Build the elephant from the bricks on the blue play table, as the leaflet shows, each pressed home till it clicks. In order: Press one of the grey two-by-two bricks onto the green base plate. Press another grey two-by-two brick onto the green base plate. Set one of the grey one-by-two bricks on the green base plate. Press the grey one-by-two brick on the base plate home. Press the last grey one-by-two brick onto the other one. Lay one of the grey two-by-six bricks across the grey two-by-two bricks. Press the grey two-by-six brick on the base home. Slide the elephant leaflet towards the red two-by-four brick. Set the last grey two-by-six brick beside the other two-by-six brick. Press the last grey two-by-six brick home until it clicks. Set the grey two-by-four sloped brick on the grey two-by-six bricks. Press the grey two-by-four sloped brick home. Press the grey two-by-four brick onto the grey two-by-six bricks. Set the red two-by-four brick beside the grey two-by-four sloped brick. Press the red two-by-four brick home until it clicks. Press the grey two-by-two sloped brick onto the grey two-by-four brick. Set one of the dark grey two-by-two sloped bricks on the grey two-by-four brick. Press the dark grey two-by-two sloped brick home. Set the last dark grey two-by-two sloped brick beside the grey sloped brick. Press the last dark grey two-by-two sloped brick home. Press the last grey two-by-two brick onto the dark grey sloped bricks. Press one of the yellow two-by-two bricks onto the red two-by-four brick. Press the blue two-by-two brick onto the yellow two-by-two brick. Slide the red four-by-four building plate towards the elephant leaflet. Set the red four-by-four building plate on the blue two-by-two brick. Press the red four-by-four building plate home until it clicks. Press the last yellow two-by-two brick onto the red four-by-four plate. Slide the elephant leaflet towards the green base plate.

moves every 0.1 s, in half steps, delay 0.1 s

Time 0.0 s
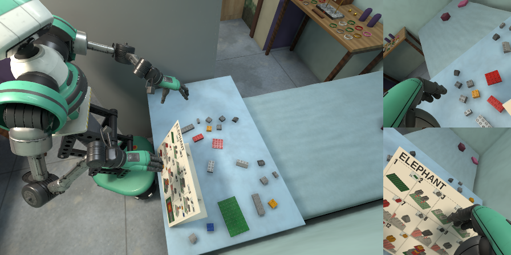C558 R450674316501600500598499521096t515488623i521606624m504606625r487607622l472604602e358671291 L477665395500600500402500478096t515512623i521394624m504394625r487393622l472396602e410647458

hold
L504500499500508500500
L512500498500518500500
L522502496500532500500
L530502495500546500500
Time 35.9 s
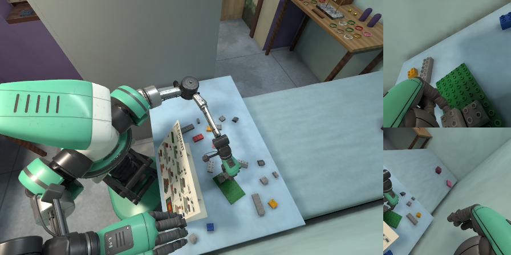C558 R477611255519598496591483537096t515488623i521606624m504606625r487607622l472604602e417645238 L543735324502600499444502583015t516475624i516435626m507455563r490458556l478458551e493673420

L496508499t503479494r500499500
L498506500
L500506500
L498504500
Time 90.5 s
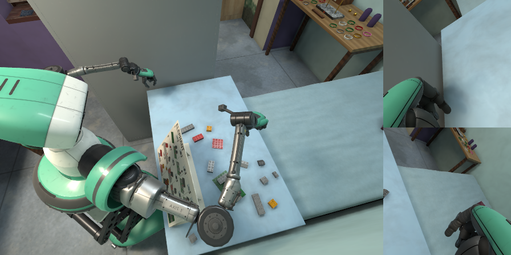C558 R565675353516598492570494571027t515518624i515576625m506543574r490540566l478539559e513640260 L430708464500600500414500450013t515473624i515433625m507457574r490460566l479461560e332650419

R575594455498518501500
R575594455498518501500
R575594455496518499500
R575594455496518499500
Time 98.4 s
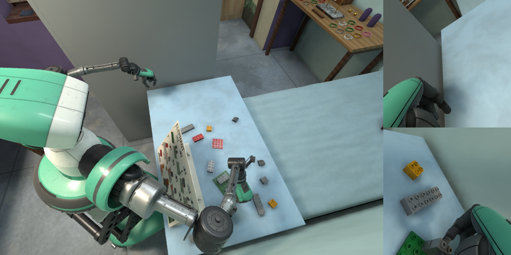C558 R554734295483598488556499417003t515534624i516559625m507545562r490543556l478542551e511645257 L430708464500600500414500450013t515473624i515433625m507457574r490460566l479461560e332650419

R498512500
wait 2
R500508500t501509497i502491497
R500502500t501500500i500499500
Rt500499500i500501500
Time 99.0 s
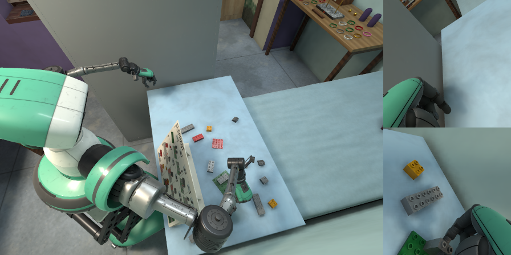C558 R554735295484598487556498417003t515534624i516559625m507545562r490543556l478542551e511646258 L429708464500600500414500450013t515473624i515433625m507457574r490460566l479461560e332650419

R500500500500500500500t500499500i500502500
Rt500498500i500502500
R498494500t500498500i500503500
R500474500t500491500i499508500m500499504r500498504l500499503
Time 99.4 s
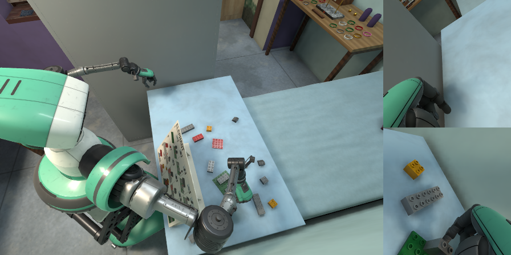C558 R554735295484598487556498417007t515532624i516562625m507545562r490543556l478542551e511646258 L430708464500600500414500450013t515473624i515433625m507457574r490460566l479461560e332650419

R500452500t500486500i499513500
R500444500t500482500i499517500m500499509r500498507l501498506
R500450500t500485500i500515500r500500504l501500504
R500470500m500500506r500500504
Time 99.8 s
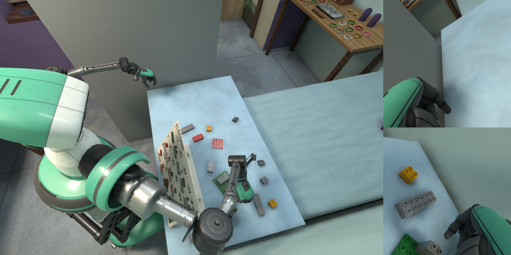C558 R554727295484598487556498417025t515519624i515574625m507544567r490541560l478540554e510643256 L430708464500600500414500450013t515473624i515433625m507457574r490460566l479461560e332650419

Rm500500503l500500502
R500498500r500500502
Rm500500501r500500502
R500500500l501500501 L500500500
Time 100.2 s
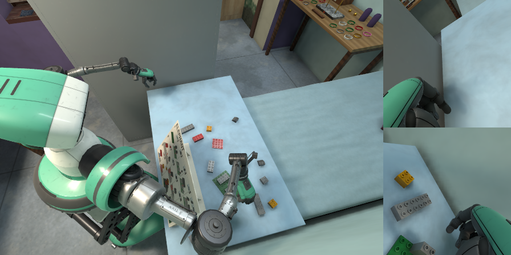C558 R554723295484598487556498417039t515510624i515584625m507543573r490541564l478540558e510641255 L430708464500600500414500450013t515473624i515433625m507457574r490460566l479461560e332650419

R500502500r500499501 L500502500
Rr500499501e501498502 Le502494499
Rl500499501e501492504 Le505486495
Re502486507 Le506478493
R498502500e503482511 L499502498e508476492
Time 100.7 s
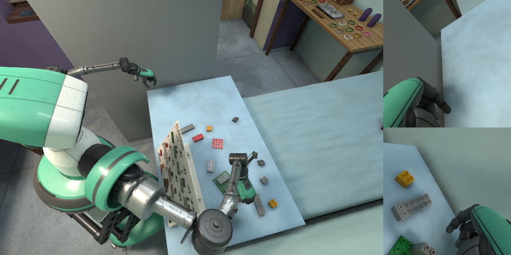C558 R554723295484598487556498417039t515510624i515584625m507543574r490540566l479540559e510641255 L430709465500600500414500450013t515473624i515433625m507457574r490460566l479461560e333649418

R499504498e503480513 Le510474492
Re503478513 Le511472490
Re503478513 Le513472491
Re501478513 L500500500e513472491
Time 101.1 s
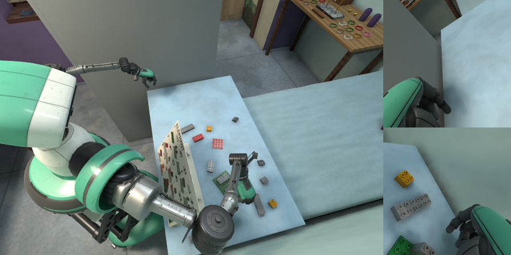C558 R554723295483598487556498417039t515510624i515584625m507543574r490540566l478539560e511637257 L430709464500600500414500450013t515473624i515433625m507457574r490460566l479461560e334644417

R498500500e501478515 Le513472491
R498500500e501480513 Le513476491
Re499482512 L500498500e510478492
Re500486508 Le508484494
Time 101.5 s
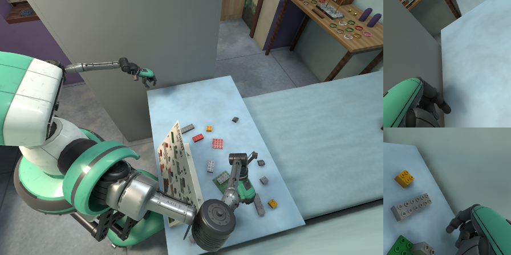C558 R554723295484598487556498417039t515510624i515584625m507543574r490540566l478539560e511632260 L430708464500600500414500450013t515473624i515433625m507457574r490460566l479461560e337638415

R500498500e499490506 Le505486495
Re500492502 L500500500
hold
hold
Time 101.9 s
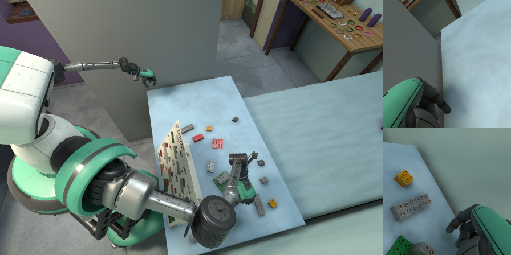C558 R554723295483598487556498417039t515510624i515584625m507543574r490540566l478539560e511630262 L430708464500600500414500450013t515473624i515433625m507457574r490460566l479461560e339635414

hold
hold
hold
R494496523500492498500
R488496550502482499500
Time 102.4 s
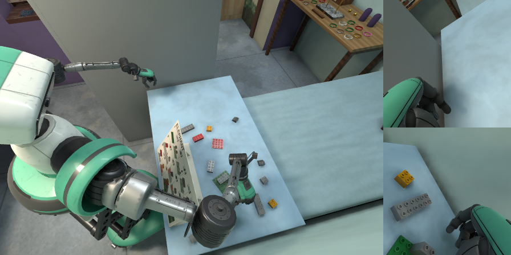C558 R554723295484598487556498417039t515510624i515584625m507543574r490540566l478539560e511630262 L430709464500600500414500450013t515473624i515433625m507457574r490460566l479461560e338635414

R482498582503468497500
R479498600503460497500
R475498617505454497500
R474496623507452496500
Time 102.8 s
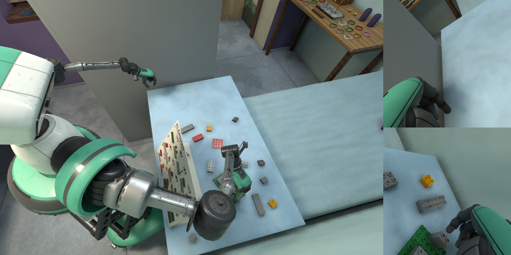C558 R552723307487598486568498427039t515510624i515584625m507543574r490540566l478539560e512632266 L430708464500600500414500450013t515473624i515433625m507457574r490460566l479461560e338635414

R471496625507452496500
R471496625507452498500
R475498626507450498500
R486498622507450498500
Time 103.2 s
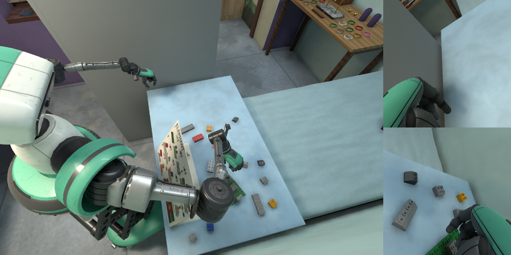C558 R547723332494599487588499453039t515510624i515584625m507543574r490540566l478539560e512637277 L430708464500600500414500450013t515473624i515433625m507457574r490460566l479461560e338635414

R522498602509450498500
R564498575509452498500e500496525
R600498529508452500500e503486495
R618498488508450500500e506480468
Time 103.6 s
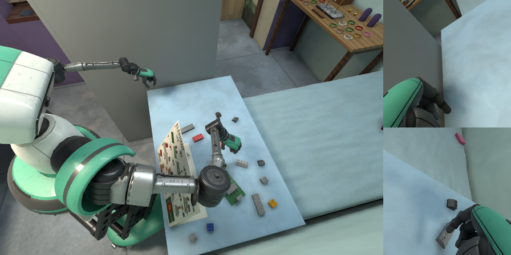C558 R551722357500600491600499491039t515510624i515584625m507543574r490540566l478539560e512640286 L430708465500600500414500450013t515473624i515433625m507457574r490460566l479461560e338635414

R628498464508450500500e506480460
R625498461510452502500
R614498464508458502500
R600500469508464502500
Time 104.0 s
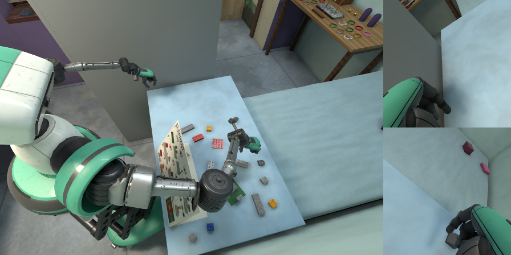C558 R574722353501600495597500526039t515510624i515584625m507543574r490540566l478539560e513637282 L430708464500600500414500450013t515473624i515433625m507457574r490460566l479461560e338635414

R575500479506464501500
R517502506508460500500e499500506
R452504536508454500500
R408506549507452504500
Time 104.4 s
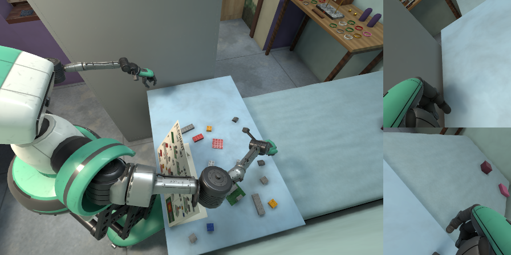C558 R588723351500600500586500551039t515510624i515584625m507543574r490540566l478539560e513638284 L430708465500600500414500450013t515473624i515433625m507457574r490460566l479461560e338635414

R389508551505450505500
R386506552505452505500
R385508556505452505500
R386508554504452507500
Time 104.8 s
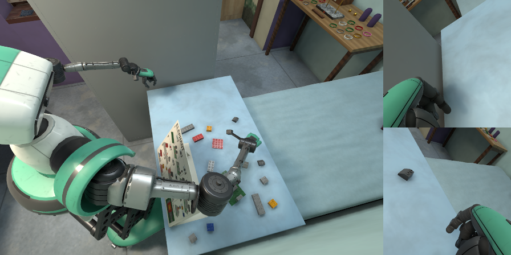C558 R567724362497600503563499578039t515510624i515584625m507543574r490540566l478539560e513637279 L430708464500600500414500450013t515473624i515433625m507457574r490460566l479461560e339635414

R383508556502450509500e499506512
R383506556502450509500e499508520
R385504556502450509500
R385506556502452509500
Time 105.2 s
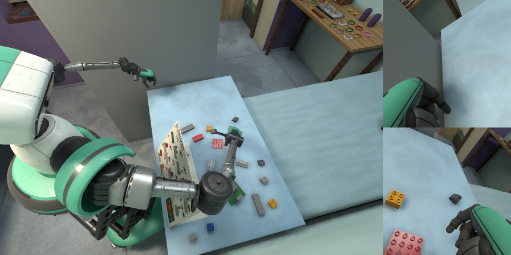C558 R544726374492600503533500595039t515510624i515584625m507543574r490540566l478539560e512639281 L430708464500600500414500450013t515473624i515433625m507457574r490460566l479461560e338635414

R385508556501452506500
R383508556501450506500
R385506556500450508500
R385506556498452508500e480524565
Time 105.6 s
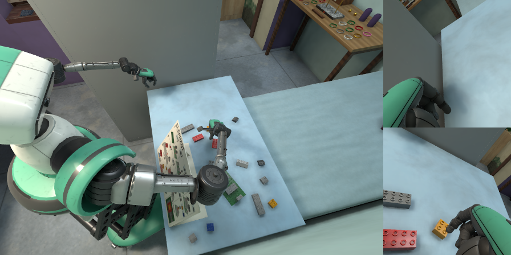C558 R523727384487599500503500600039t515510624i515584625m507543574r490540566l478539560e510644289 L430708464500600500414500450013t515473624i515433625m507457574r490460566l479461560e338635414

R390508555498454508500e476522572
R401508550499458506500e473522569
R416512541499464506500e470522563
R439514528499474504500e472518549
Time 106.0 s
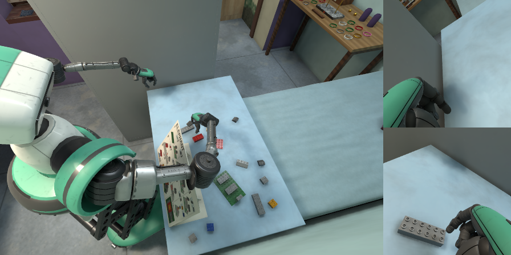C558 R500729396482598494469500595039t515510624i515584625m507543574r490540566l478539560e506649303 L430708464500600500414500450013t515473624i515433625m507457574r490460566l479461560e339635414

R461518517500484502500
R482514506
hold
hold
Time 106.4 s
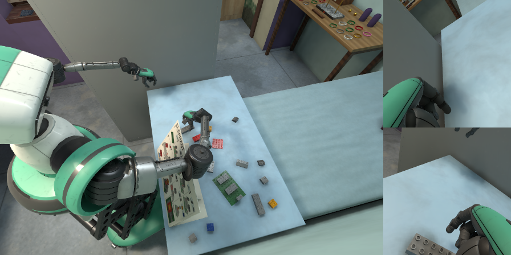C558 R488732401481598490454500589039t515510624i515584625m507543574r490540566l478539560e501652310 L430708465500600500414500450013t515473624i515433625m507457574r490460566l479461560e339635414

hold
hold
R499516498t500503500i500496500
R497530495t500509500i500491500
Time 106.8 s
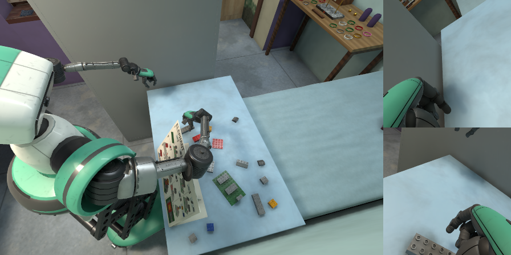C558 R488733401482598491454500589039t515510624i515584625m507543574r490540566l478539560e501652310 L430708464500600500414500450013t515473624i515433625m507457574r490460566l479461560e339635414

R497536495t500512500i500488500
R499528498t500511500i500488500
R498518500t500509500i500488500
R500510500t500509500i500495500
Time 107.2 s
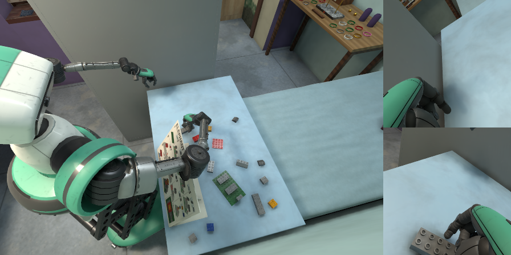C558 R488739401481598490454500589023t515520624i515572625m507543574r490540566l478539560e499656311 L430708464500600500414500450013t515473624i515433625m507457574r490460566l479461560e339635414

R500504500t500507500i500495500
Rt501505499i501493498r500500499l501500499
Rt501512496i502484495m500500497r500500497l501500497
Rt502519494i504477492
Rt502520494m500500497r500500497
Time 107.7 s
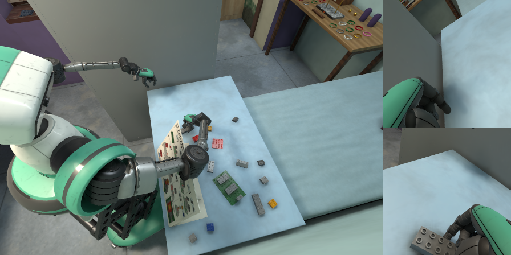C558 R488740400482598491454500589016t515524624i515566625m507543573r490540565l479539559e498656312 L430708464500600500414500450013t515473624i515433625m507457574r490460566l479461560e339635414

Rt502522494i503478493m500500497r500500497l501501497
Rm500500497
Rm500500497r500500497
Rm500500497r500501497l500500498
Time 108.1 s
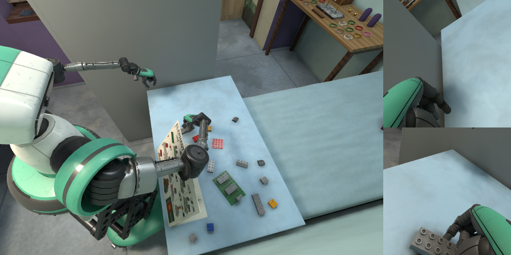C558 R488740400482598491454500589015t515525624i515565625m507544570r490540562l479539556e498656312 L430708464500600500414500450013t515473624i515433625m507457574r490460566l479461560e339635414

hold
Rm500500497r500501497l500500498
hold
R500496500
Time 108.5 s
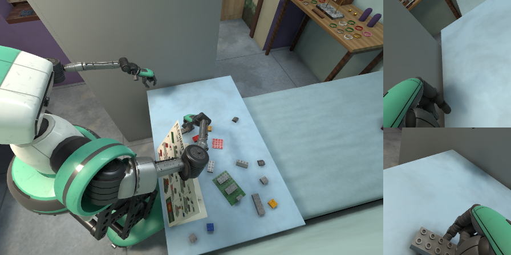C558 R488740400482598491454500589015t515524624i515565625m507544565r490541558l479540553e498656312 L430708464500600500414500450013t515473624i515433625m507457574r490460566l479461560e339635414

R500480500m500501498r500501499l500501499
R503460497500498500500
R520444478500486500500
R540442456500472500500r499501499l500501499
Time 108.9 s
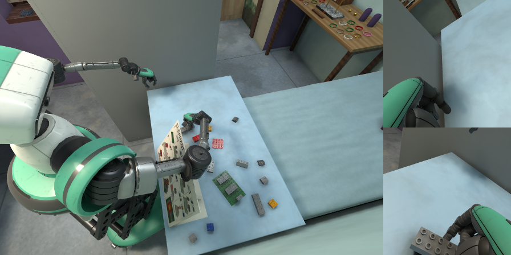C558 R488735400482598490453500588016t515524624i515565625m507545563r490542557l478541551e500655310 L430708465500600500414500450013t515473624i515433625m507457574r490460566l479461560e339635414

R561450437500458500500e526470478
R572462423500448500500
R581470415498444501500
R580474410498442501500
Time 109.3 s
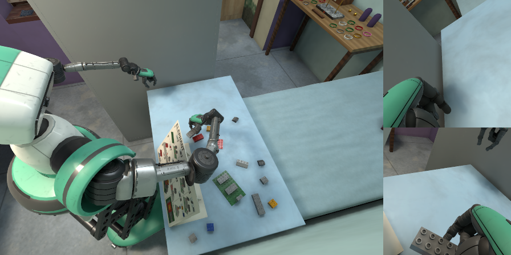C558 R499726388486598486432500573016t515524624i515565625m507545563r490542556l478542551e505649305 L430708464500600500414500450013t515473624i515433625m507457574r490460566l479461560e339635414

R574478407498442501500
R571482402500442502500
R564488398500442500500e514480487
R557492393498442500500
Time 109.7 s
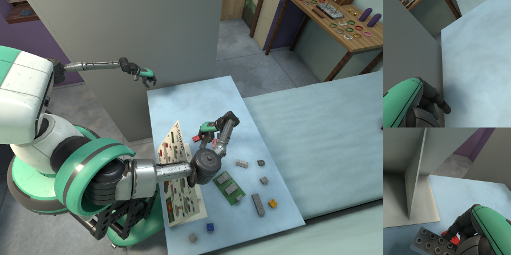C558 R516722367493598481407500537016t515524624i515565625m507545563r489542556l478542551e507646303 L430708464500600500414500450013t515473624i515433625m507457574r490460566l479461560e339635414

R550498389498442500500
R545502385498442501500
R541506382498442501500
R541506384498442500500
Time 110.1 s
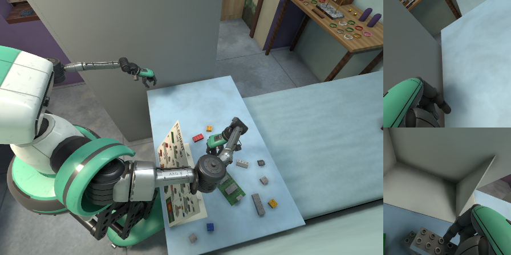C558 R526722344501598480400501497016t515524624i515565625m507545563r489542556l478542551e510643296 L430708464500600500414500450013t515473624i515433625m507457574r490460566l479461560e339635414

R540506386498442500500
R540506388498444501500
R535510399498450501500e508478452
R528514418498460500500
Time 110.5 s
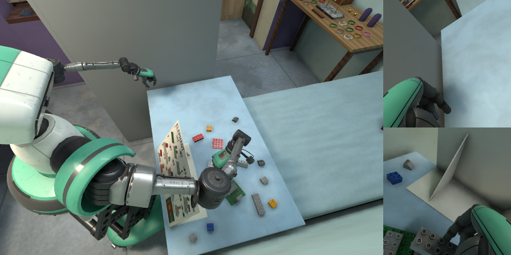C558 R534723321509598481409501459016t515524624i515565625m507545563r489542556l478542551e512639284 L430708464500600500414500450013t515473624i515433625m507457574r490460566l479461560e339635414

R519520447500474500500
R510524469500488500500
R505516489
R501506496
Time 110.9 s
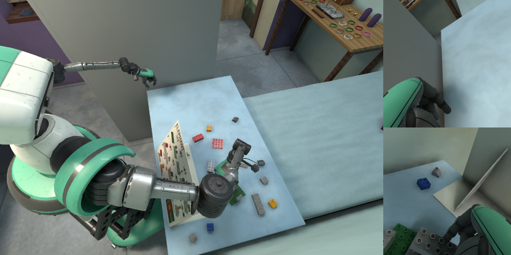C558 R537727311512598483417501445016t515524624i515565625m507545563r489542556l478542551e512637278 L430708464500600500414500450013t515473624i515433625m507457574r490460566l479461560e339635414

hold
hold
R498508500500498500500
R498516500
R498520500498500501500
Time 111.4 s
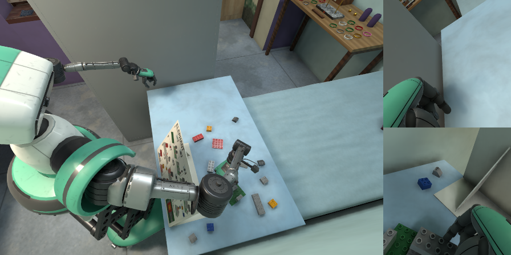C558 R538728311512598483417501445016t515524624i515565625m507545563r489542556l478542551e512638279 L430708464500600500414500450013t515473624i515433625m507457574r490460566l479461560e339635414

R500518500498500501500
R500512500
R500508500
R498504500
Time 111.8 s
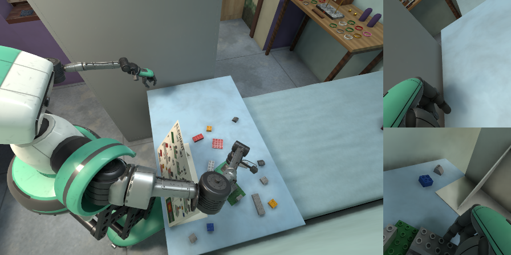C558 R537732311512598482417499444016t515524624i515565625m507545563r489542556l478542551e512640281 L430708464500600500414500450013t515473624i515433625m507457574r490460566l479461560e339635414

R498504500
R500504500
R500506500
hold
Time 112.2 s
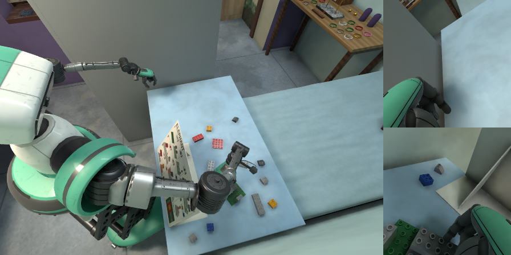C558 R537733311512598482417500444016t515524624i515565625m507545563r489542556l478542551e512641281 L430708464500600500414500450013t515473624i515433625m507457574r490460566l479461560e339635414

hold
R500500500t501517496i503484495
Rt500506499i501494499
Rt500499500i500501500
R500496500t500499500i500501500
R500476500t500498500i500502500
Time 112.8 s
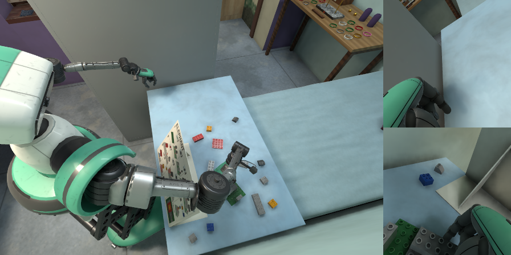C558 R537733311512598482417500444018t515523624i515567626m507545563r489542556l478542551e512641282 L430708464500600500414500450013t515473624i515433625m507457574r490460566l479461560e339635414

R499456498501500502500t500498500i500502500
R489460487514500510500t500495500i500507500m500500502r500499501l500499501
R477482476525502516500t500497500m500499506r501497503
R476500473527502517500r500498506l500499504
